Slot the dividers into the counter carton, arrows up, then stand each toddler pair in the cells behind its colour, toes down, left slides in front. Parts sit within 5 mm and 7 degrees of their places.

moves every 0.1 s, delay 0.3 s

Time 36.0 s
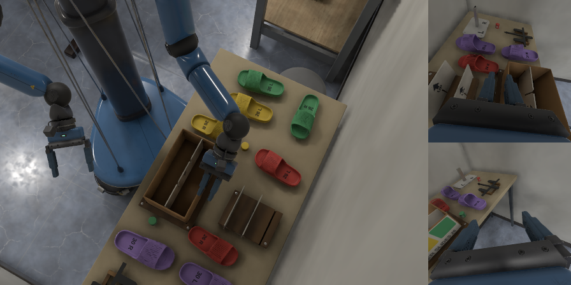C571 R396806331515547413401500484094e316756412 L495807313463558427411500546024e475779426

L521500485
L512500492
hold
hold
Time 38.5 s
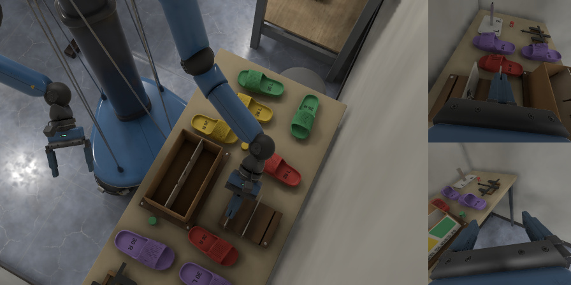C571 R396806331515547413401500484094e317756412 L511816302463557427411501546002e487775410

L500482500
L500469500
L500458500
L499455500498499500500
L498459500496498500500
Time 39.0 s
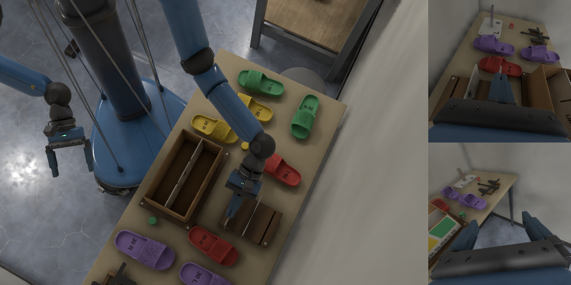C571 R396806331515547413401500484094e317756412 L511813302463557427411501546002e487775410

L496470500492497501500
L495480500488495501500
L494486501485493501500
L494488501484492500500
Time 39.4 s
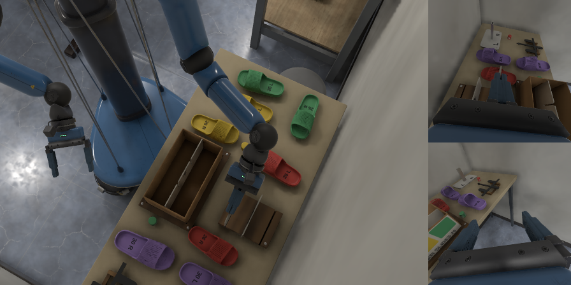C571 R396806331515547413401500484094e317756412 L511794302465555425410502544002e487776411

L494488502484491501500
L493488502484490502500
L493489502485489502500
L493488503485489502500
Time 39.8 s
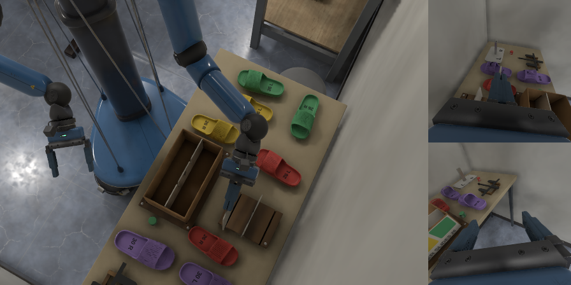C571 R396806331515547413401500484094e317756412 L509787302472538412406510534002e481778419

L492487504486489502500
L492487504487488503500
L492487505487487503500
L492488506488486504500
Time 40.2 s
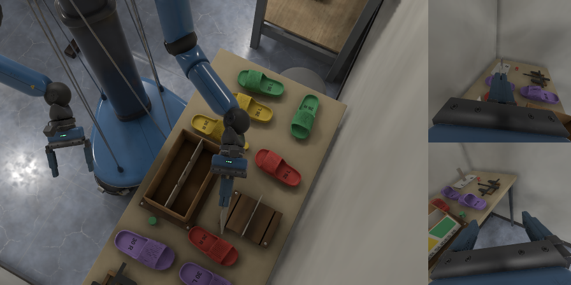C571 R396806331515547413401500484094e317756412 L505782303486516402402513516002e473780429

L491488506490486505500
L490488507491485505500
L489491508493485506500
L489493508495484507500
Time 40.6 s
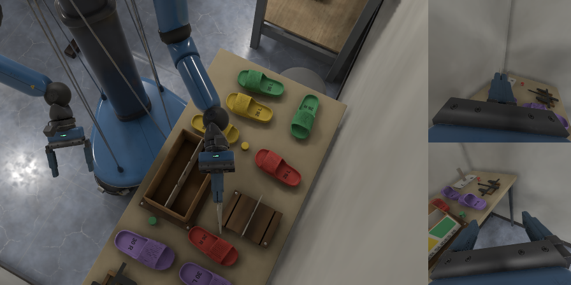C571 R396806331515547413401500484094e317756412 L502776305505497400401509494002e469779438

L488495508497484508500
L488500509500484508500
L489503509503485509500
L489506509505485509500
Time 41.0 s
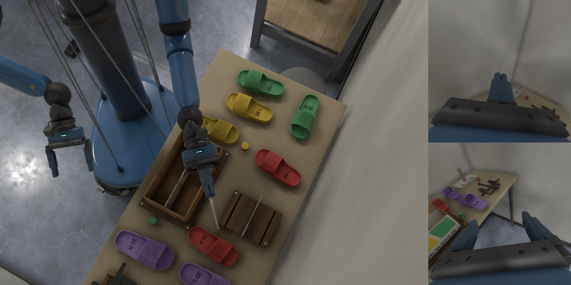C571 R396806331515547413401500484094e317756412 L497772309529488405404498471002e470779444

L490508509507486509500
L490510508508487510500
L491510507509487510500
L491510507510487509500
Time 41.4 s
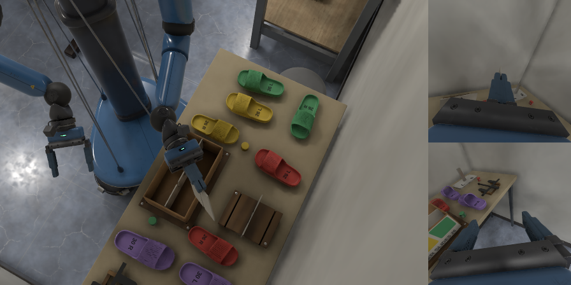C571 R396806331515547413401500484094e317756412 L491774313551496414414488450002e472779442

L491510507511488509500
L492510507511489510500
L492510507512490509500
L492509508512490509500
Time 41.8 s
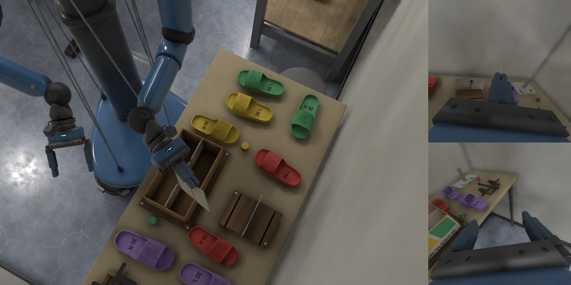C571 R396806331515547413401500484094e317756412 L487778316566515426428484432002e472780435

L492509507513490509500
L492509507513491509500
L492510506512492507500
L494512506511493506500
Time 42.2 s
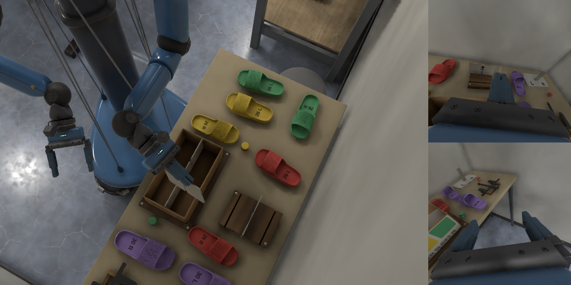C571 R396806331515547413401500484094e317756412 L483783319573537442442488420002e469779426

L496512504507496504500
L498510502504498502500
hold
L500501500
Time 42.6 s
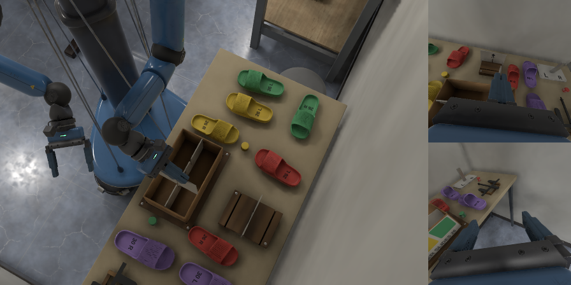C571 R396806331515547413401500484094e317756412 L480787322574554460453498412002e465778417

hold
L500500500
hold
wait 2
L500504500
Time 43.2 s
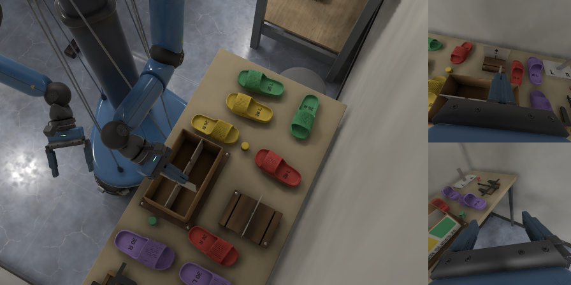C571 R396806331515547413401500484094e317756412 L479790322573557463455500411002e465778416

L500509500
L500515500
L500521500
L500525500
L500526500
